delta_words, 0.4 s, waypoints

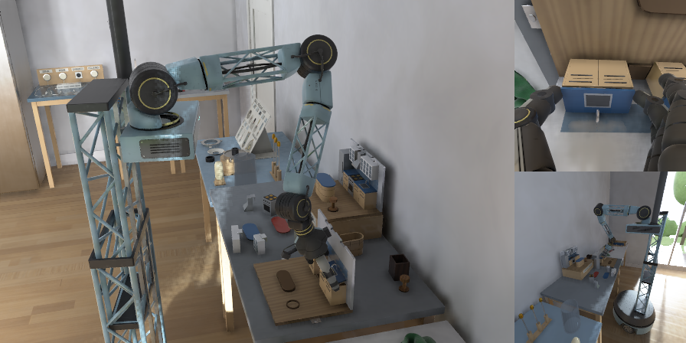R 191 944 1351, 39 91 11, -21 -2 98, 107, tips 0 -69 176, 30 94 176, 0 61 178, -30 96 176. Base. Camera 1046, -1 40 92, 100 3 0

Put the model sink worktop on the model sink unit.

R down 4 tipnear 2 tipleft 7 close 15t500512501i500500500m500484500r500500500 B500500500
